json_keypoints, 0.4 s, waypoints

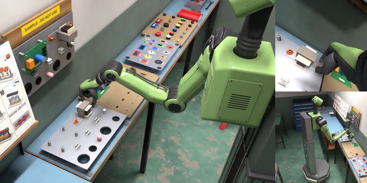R 576 -206 36, 1 7 -100, 96 -27 -1, 14, tips 17 23 125, 16 62 125, 7 43 75, -10 40 66. Base. Camera 272 854 1011, 7 -77 -63, -99 -15 8
{"arm": {"points": [574.7, -214.5, 155.6, 559.4, -201.4, 36.1, 592.5, -210.8, 35.8], "thumb": [16.7, 23.1, 125.4], "index": [15.6, 61.6, 125.0], "middle": [6.6, 43.5, 74.6], "ring": [-9.8, 40.2, 65.9]}, "base": [0.0, 0.0, 0.000]}

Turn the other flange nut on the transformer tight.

{"arm": {"points": [579.6, -212.7, 155.6, 571.8, -201.7, 35.9, 591.9, -207.3, 35.9], "thumb": [11.8, 52.8, 116.8], "index": [15.3, 61.4, 124.9], "middle": [6.2, 43.7, 73.8], "ring": [-9.7, 40.2, 66.0]}, "base": [0.1, 0.0, 0.001]}
